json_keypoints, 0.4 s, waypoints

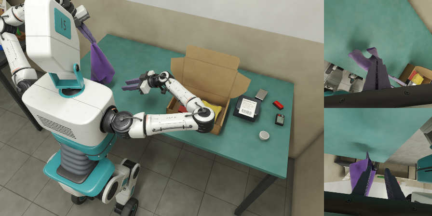R 355 -57 149, -7 88 -47, -100 -8 0, 36. L 412 147 339, 27 -26 -93, 67 -64 38, 3. Base. Camera -360 -579 1018, 58 25 -77, 40 -91 1
{"right": {"points": [362.5, -162.4, 205.6, 382.4, -54.5, 149.5, 326.8, -58.7, 149.4]}, "left": {"points": [380.0, 178.9, 450.2, 419.6, 140.1, 343.2, 404.5, 154.6, 334.8]}, "base": [0.0, 0.0, 0.000]}

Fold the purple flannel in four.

{"left": {"points": [379.8, 178.6, 450.4, 419.7, 139.7, 343.5, 404.1, 154.6, 334.7]}, "base": [-0.1, 0.0, 0.000]}
